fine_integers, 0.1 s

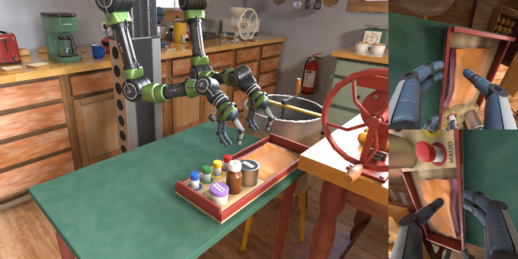R 629 -95 90, 34 -1 -94, -94 1 -34, 35, tips 0 -27 145, 12 26 147, -12 26 147. L 635 87 96, 26 1 -96, 96 2 26, 36, tips 0 27 145, 12 -26 147, -12 -26 147. Base. Camera 1215 -900 582, -64 65 -41, 71 71 2
62893,-9532,9028,-20209,20448,-3688,3522,0,-2679,14548,1152,2553,14695,-1152,2553,14677,63530,8685,9580,20535,21063,2851,3596,0,2732,14516,1151,-2564,14666,-1152,-2584,14673,0,0,0

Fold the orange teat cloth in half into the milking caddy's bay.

60644,-9473,11511,-20956,21194,-2414,4400,0,-2979,14548,1151,2953,14695,-1152,2953,14677,60965,8656,11981,21050,21591,1879,4577,0,3132,14516,1151,-2964,14666,-1151,-2984,14673,2,8,0
